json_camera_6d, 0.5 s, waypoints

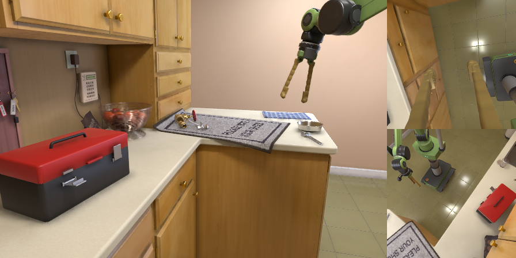R 363 -118 1013, -19 93 31, 96 24 -14, 58. Camera 433, 0 -97 -25
{"arm": {"position": [0.363, -0.118, 1.013], "rotation": [0.206, -0.269, 0.941, 0.960, 0.243, -0.140], "gripper": 0.058}}

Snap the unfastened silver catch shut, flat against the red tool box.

{"arm": {"position": [0.250, -0.076, 0.970], "rotation": [0.244, -0.273, 0.931, 0.899, 0.423, -0.111], "gripper": 0.058}}
